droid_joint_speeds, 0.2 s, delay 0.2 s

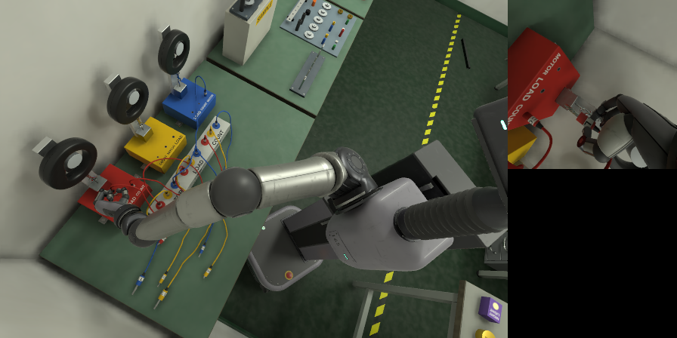R joints 113 10 -7 75 77 50 -116, 578 -437 166, -27 -87 -42, 96 -27 -5, 5, tips 16 26 90, 15 49 92, 6 38 54, -9 36 48. Torso joints 813. Base. Camera 428 -128 891, -31 -24 -92, -86 48 17

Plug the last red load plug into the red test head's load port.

[-0.16, 0.01, 0.02, -0.13, -0.01, 0.00, 0.04, 1.00, 0.000, 0.000, 0.000, 0.000, 0.000, 0.000, 0.000, 0.000, 0.000, 0.000, 0.000, 0.000, 0.000, 0.000, 0.000, 0.00]
